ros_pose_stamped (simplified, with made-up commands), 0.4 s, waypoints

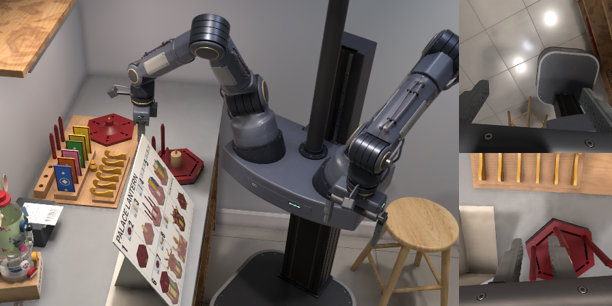R 254 -448 187, 3 -5 -100, -78 -62 0, 30. L 344 284 310, 0 0 -100, 0 -100 0, 110. Base. Camera 1337 581 1292, -66 -43 -62, -58 82 5
right_pose: {position: {x: 0.2537, y: -0.4481, z: 0.1871}, orientation: {x: 0.901, y: -0.433, z: 0.027, w: 0.016}}
right_gripper: {position: 0.0302}
left_pose: {position: {x: 0.3437, y: 0.2843, z: 0.3097}, orientation: {x: 1.000, y: 0.000, z: -0.001, w: 0.000}}
left_gripper: {position: 0.1100}
base: {forward: 0.0000, left: 0.0000, turn_left: 0.000}

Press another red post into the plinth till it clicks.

right_pose: {position: {x: 0.3535, y: -0.5576, z: 0.1922}, orientation: {x: 0.884, y: -0.465, z: 0.029, w: 0.016}}
left_pose: {position: {x: 0.3439, y: 0.2840, z: 0.3097}, orientation: {x: 1.000, y: 0.000, z: -0.001, w: 0.000}}
